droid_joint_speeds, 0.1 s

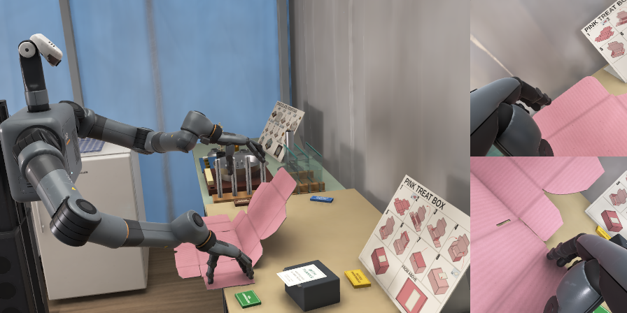R joints 30 65 -66 106 21 -39 63, 561 -227 797, 2 1 -100, 98 20 2, 96, tips 18 -8 122, 29 105 124, 6 108 125, -18 106 121. L joints 56 30 -53 99 13 -83 68, 672 20 1060, 30 2 -95, -95 -5 -30, 96, tips 17 13 122, 29 -102 125, 6 -106 125, -18 -106 121. Torso joints 682. Base. Camera 432 -1597 1562, 12 95 -28, 99 -14 -6

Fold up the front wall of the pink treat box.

[0.13, 0.20, 0.01, 0.29, 0.24, -0.05, -0.18, 0.04, 0.000, 0.000, 0.000, 0.000, 0.000, 0.000, 0.000, -0.011, -0.009, 0.000, 0.000, 0.000, -0.44, 0.26, -0.05, 0.60, -0.39, 0.06, 0.17, 0.00, 0.000, 0.000, 0.000, 0.000, 0.000, 0.000, 0.000, 0.000, 0.000, 0.000, 0.000, 0.000, 0.001, 0.000, 0.000, 0.00]
